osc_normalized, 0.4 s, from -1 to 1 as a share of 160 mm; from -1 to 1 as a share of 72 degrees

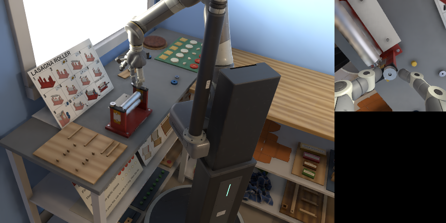R 417 238 1024, -2 0 -100, 100 8 -2, 30, tips 0 -28 176, 30 124 157, 0 26 178, -30 123 158. Base. Camera -822 657 1870, 71 -35 -62, -38 -92 8

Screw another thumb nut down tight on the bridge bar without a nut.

[0.002, 0.007, -0.001, -0.001, 0.000, -0.043, 0.90, 0.000, 0.025, 0.001, 0.000, 0.000, 0.000, 0.000, -0.061, 0.000, 0.000, 0.000, 0.000, 0.000, 0.000, 0.000]
